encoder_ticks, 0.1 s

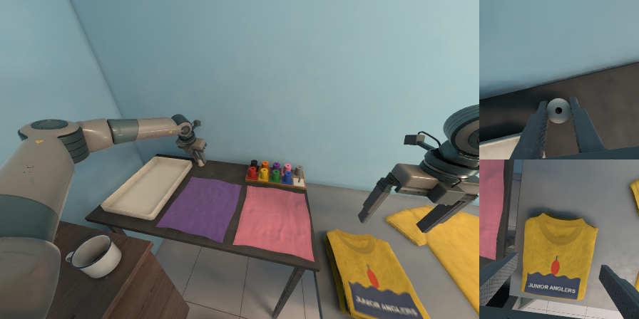R joints 104 64 -87 127 -75 98 -116, 457 -324 1009, 0 0 -100, 1 -100 0, 128. L joints 97 46 -107 83 -96 60 -146, 777 358 878, 37 -3 -93, -10 -100 0, 32. Torso joints 640. Base. Head 11 36. Camera 141 17 1381, 80 16 -58, 20 -98 0
3235,2775,1058,3495,1190,3168,728,128,3152,2576,827,2987,955,2728,384,32,640,0,0,2048,2178,2453

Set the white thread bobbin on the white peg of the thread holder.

3235,2775,1058,3495,1190,3168,728,128,3156,2576,828,2988,957,2732,384,27,640,0,0,2048,2178,2453
